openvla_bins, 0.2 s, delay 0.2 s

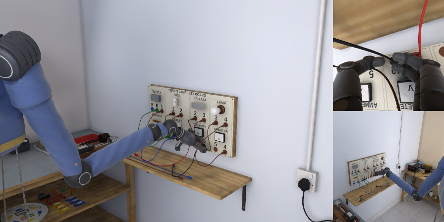R 194 200 1883, 67 46 58, -44 -38 81, 16, tips 0 -20 159, 15 18 160, -15 19 160. Base. Camera 1577, -1 -97 -24

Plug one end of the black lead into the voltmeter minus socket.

128 128 128 128 128 128 9 128 130 128 128 125 128 128 128 128 128 128 128
